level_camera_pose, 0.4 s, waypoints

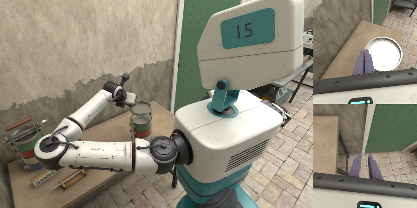R 352 678 1043, -30 75 59, 89 0 45, 22. L -126 550 786, 17 73 66, 96 2 -27, 2. Base. Camera 831, 1 57 82, 100 -2 0
R588669511470575559589500545022 L469637446517573566596502473002 B500500500

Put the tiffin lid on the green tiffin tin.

L469646446515573566596504473000
